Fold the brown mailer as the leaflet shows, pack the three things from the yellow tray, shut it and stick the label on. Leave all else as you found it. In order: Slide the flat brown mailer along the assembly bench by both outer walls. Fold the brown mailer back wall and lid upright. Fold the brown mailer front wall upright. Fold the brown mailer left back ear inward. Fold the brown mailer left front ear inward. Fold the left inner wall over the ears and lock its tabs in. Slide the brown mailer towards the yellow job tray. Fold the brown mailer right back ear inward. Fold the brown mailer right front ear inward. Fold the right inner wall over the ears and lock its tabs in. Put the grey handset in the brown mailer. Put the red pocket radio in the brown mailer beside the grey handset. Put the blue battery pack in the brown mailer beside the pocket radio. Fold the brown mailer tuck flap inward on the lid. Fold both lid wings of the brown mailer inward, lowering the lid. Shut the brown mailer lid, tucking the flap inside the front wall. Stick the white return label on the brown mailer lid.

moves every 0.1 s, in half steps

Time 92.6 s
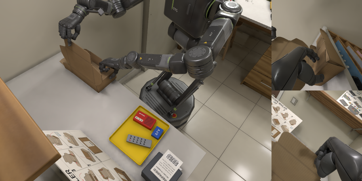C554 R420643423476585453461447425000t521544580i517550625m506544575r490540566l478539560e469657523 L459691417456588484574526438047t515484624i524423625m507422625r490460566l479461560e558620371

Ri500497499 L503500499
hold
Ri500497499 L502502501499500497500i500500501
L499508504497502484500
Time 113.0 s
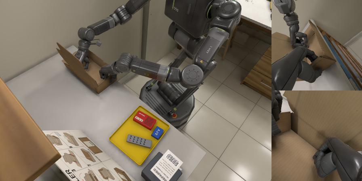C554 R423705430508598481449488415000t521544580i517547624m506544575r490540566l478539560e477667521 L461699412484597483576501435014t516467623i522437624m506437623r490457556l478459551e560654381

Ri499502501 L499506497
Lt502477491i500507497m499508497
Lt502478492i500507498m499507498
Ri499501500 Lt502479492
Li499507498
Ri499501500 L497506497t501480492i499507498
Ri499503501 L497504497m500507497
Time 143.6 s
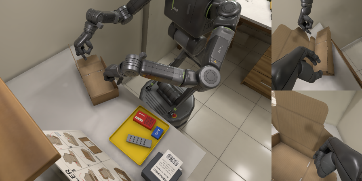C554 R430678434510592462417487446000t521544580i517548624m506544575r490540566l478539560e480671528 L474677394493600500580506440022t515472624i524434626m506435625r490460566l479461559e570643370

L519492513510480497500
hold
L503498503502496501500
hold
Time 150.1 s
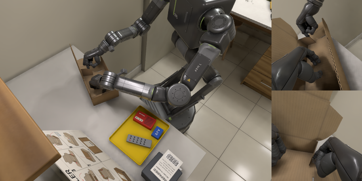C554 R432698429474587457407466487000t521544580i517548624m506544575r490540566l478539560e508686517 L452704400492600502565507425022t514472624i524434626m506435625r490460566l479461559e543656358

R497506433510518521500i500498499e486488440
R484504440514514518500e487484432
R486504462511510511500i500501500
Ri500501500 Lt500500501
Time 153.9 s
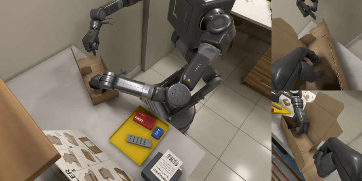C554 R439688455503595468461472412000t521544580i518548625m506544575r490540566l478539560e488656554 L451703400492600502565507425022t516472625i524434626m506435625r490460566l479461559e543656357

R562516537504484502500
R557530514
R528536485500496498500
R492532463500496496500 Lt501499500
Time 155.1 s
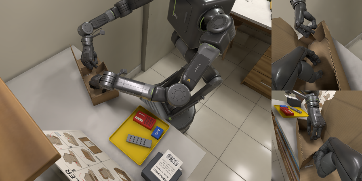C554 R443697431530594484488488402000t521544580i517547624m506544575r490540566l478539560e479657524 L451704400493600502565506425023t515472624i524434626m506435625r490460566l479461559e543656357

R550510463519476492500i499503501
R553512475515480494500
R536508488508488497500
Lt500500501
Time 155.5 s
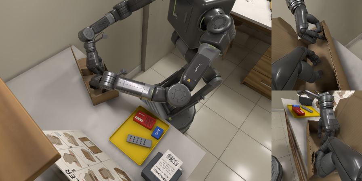C554 R452699427534594497499497400000t521544580i517549625m506544575r490540566l478539560e478655515 L451704400492600502565507425022t516471624i524434626m506435625r490460566l479461559e543656357

hold
R500500502
R500500500
R496500502i500499500 Lt500500501
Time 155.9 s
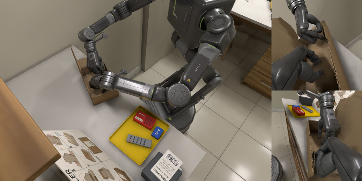C554 R452699427534594497499497400000t521544580i517550625m506544575r490540566l478539560e478655515 L451703400492600502565507425022t515472624i524434626m506435625r490460566l479461559e543656357

R471494509496506504500
R448488521493512509500
R440488538494512519500i500499500 Lt499500500
R450490551495508528500e498492560
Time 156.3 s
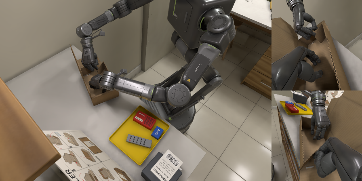C554 R442698432525597491493493401000t521544580i517549625m506544575r490540566l478539560e477655519 L451703400493600502565507425022t515472625i524434626m506435625r490460566l479461559e543656357

R468484553495500532500e500492572 Lt499501500
R483474550496496536500e504492575
R497462546498494536500
R507454543500494536500
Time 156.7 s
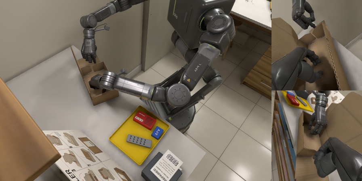C554 R438693442503599489497489401000t521544580i517547624m506544575r490540566l478539560e478653534 L451704400493600502565507425023t515472624i524434626m506435625r490460566l479461559e543656357

R524460541502494534500
R538468542502492534500
R548474541500490534500
R550476540501490532500
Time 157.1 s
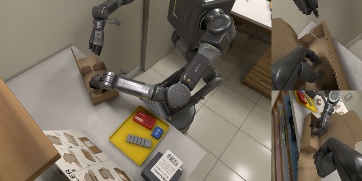C554 R445685452475596489506490401000t521544580i517547624m506544575r490540566l478539560e482650549 L451704400492600502565507425023t515472624i524434626m506435625r490460566l479461559e543656357

R545482533501492526500 Lt500499501
R533486526500494520500
R517492512
R504496502500500504500
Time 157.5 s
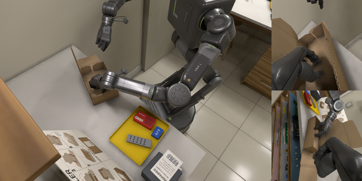C554 R451682456464592488511491401000t521544580i517547624m506544575r490540566l478539560e486649558 L452703400492600502565507425022t514472625i524434626m506435625r490460566l479461559e543656357

Lt501500500
hold
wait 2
Rt500500502i500504501
Rt499498517i498517504m499500511
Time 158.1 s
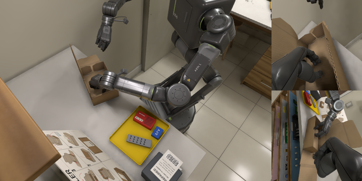C554 R451682456463592488510491401000t521544582i517548625m506544575r490540566l478539560e486649558 L452703400492600502565507425023t515472624i524434626m506435625r490460566l479461559e543656357

Rt497482537i499537504m499509531 Lt501499500
Rt495454541i504546502m499537547
Rt496450526i507542497m500559538l501500500
Rt497461507i506526496m501553519
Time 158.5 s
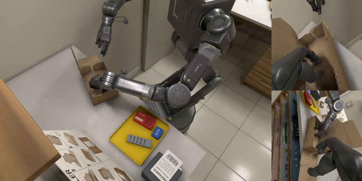C554 R451682456463592488510491401077t516500625i521597627m505587625r490540566l478539560e486649558 L452704400492600502565507425022t515472624i524434626m506435625r490460566l479461559e543656357

Rt499481498i504515496m501527502
Rm501511499
Ri501503499
hold
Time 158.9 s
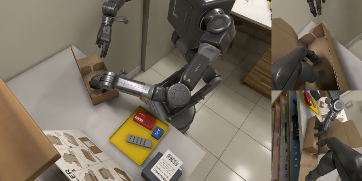C554 R451682456463592488510491401096t515488623i524605625m506606625r490540566l479539560e486649558 L452704400492600502565507425022t515472624i524434626m506435625r490460566l479461559e543656357

Re502508496
Re511532489 Lt501500500
Re522556478
Re527568471
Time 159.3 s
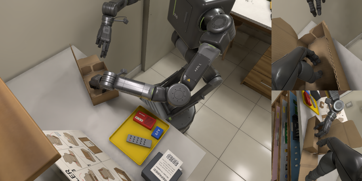C554 R451682456463592488510491401096t515488623i524606624m506607625r490540566l479539560e488655556 L452704400492600502565507425022t515472624i524434626m506435625r490460566l479461559e543656357

Re530568465
Re531568459
Re533566451
R498502500502500500500e536566444
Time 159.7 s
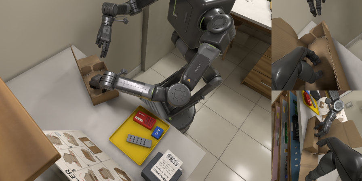C554 R451682456463592488511491401096t515488623i524606624m506607625r490540566l479539560e495669548 L452704400492600502565507425023t515472624i524434626m506435625r490460566l479461559e543656357

Re537560438 Lt501499501
Re537556432
Re538552428
Re539546422 Lt501500501
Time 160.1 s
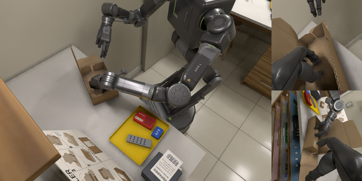C554 R451682456463592488511492401096t515488623i524606624m506607625r490540566l479539560e503681535 L452704400492600502565507425022t515472624i524434626m506435625r490460566l479461559e543656357

Re539540418
Re537530415
Re525518440
hold
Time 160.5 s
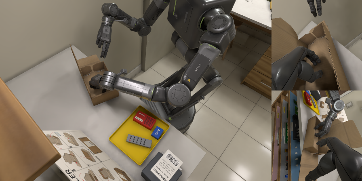C554 R451682456463592488511492401096t515488623i524606624m506607625r490540566l479539560e510688519 L452703400492600502565507425022t515471624i524434626m506435625r490460566l479461559e543656357

R498500500
hold
hold
R499518526499498510500e517506550
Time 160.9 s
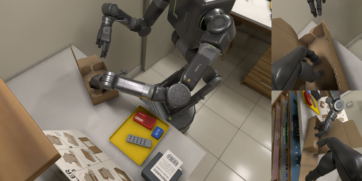C554 R451682456462592488511492401096t515488623i524606624m506607625r490540566l479539560e510688519 L452703400492600502565507425022t515472625i524434626m506435625r490460566l479461559e543656357

R502536555498496522500e543514589
R506552577499494530500
R505558583498494536500
R503562587498494538500 Lt501501501
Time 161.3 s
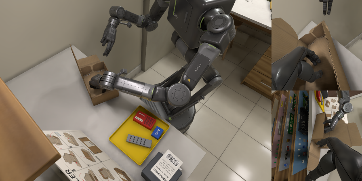C554 R452693472443581486516494402096t515488623i524606624m506607625r490540566l479539560e524691537 L452703400492600502565507425022t515472625i524434626m506435625r490460566l479461559e543656357

R503562585496494536500e606502578
R496562574498494536500
R490564559498494538500 Lt501501500
R476564534498494538500
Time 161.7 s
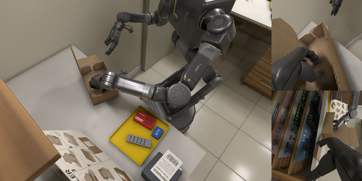C554 R451703485427565482521496402096t515488623i524606624m506607625r490540566l479539560e543690551 L452703400492600502565507425022t515472625i524434626m506435625r490460566l479461559e543656357

R466564513498494536500
R460556498499496526500e501504488 Lt502501500
R461546492500498514500
R473526491
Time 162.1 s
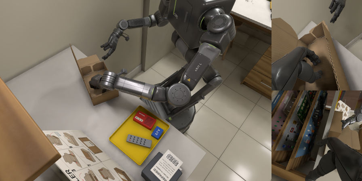C554 R442715486416550479524500403096t515488623i524606624m506607625r490540566l479539560e545691551 L452704400492600502565507425023t515472624i524434626m506435625r490460566l479461559e543656358

hold
hold
hold
hold
R477500488 Lt502501501
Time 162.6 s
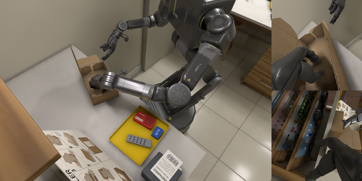C554 R442716486416550479525500403096t515488623i524606624m506607625r490540566l479539560e544691550 L452704400492600502565507425023t515472624i524434626m506435625r490460566l479461559e543656358

R456500477
R445498472
R450496477
R469490487
